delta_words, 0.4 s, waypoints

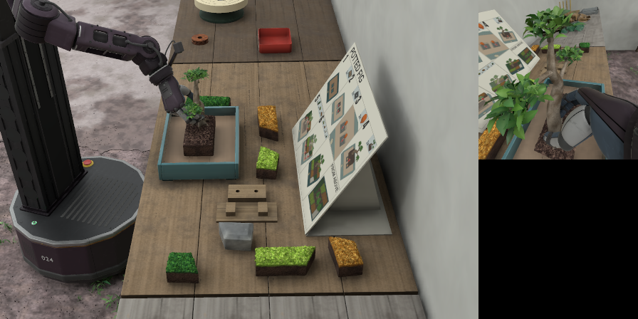R -123 843 1358, 68 69 25, 0 33 -94, 34, tips 13 16 104, 20 63 105, 5 62 105, -8 35 50, -18 34 45. Base. Camera 957, -1 59 80, 100 2 0

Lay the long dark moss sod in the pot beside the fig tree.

R left 4 up 2 near 1 tipaway 0 close 1t499500500i499499500m500500500r500499505l500499503 B500500500
